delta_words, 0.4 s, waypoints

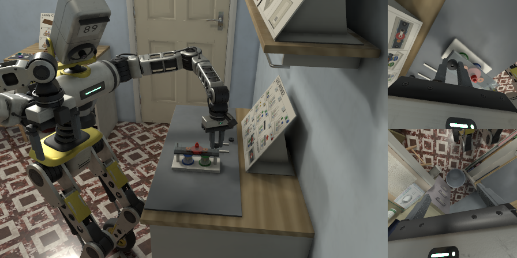R -343 459 710, 0 100 0, 49 0 87, 110. L 100 663 1042, 0 100 0, -94 0 -34, 24. Base. Camera 1539, 1 50 87, 100 -2 0

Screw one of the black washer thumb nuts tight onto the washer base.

R right 0 L right 0 cw 49 close 23 B500500500
